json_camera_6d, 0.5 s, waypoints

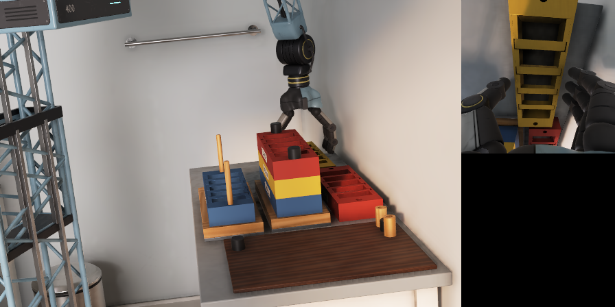R 210 -18 1995, 12 96 24, 99 -14 7, 110, tips 0 -68 176, 30 66 178, 0 66 178, -30 66 178. Base. Camera 537, -9 -97 -24
{"arm": {"position": [0.210, -0.018, 1.995], "rotation": [-0.101, -0.228, 0.968, 0.988, -0.138, 0.071], "gripper": 0.110, "thumb": [0.000, -0.068, 0.176], "index": [0.030, 0.066, 0.178], "middle": [0.000, 0.066, 0.178], "ring": [-0.030, 0.066, 0.178]}, "base": [0.000, 0.000, 0.000]}

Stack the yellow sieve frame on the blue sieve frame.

{"arm": {"position": [0.213, 0.012, 2.003], "rotation": [-0.101, -0.228, 0.968, 0.988, -0.138, 0.070], "gripper": 0.109, "thumb": [0.000, -0.067, 0.176], "index": [0.030, 0.066, 0.178], "middle": [0.000, 0.066, 0.178], "ring": [-0.030, 0.066, 0.178]}, "base": [0.000, 0.000, 0.000]}
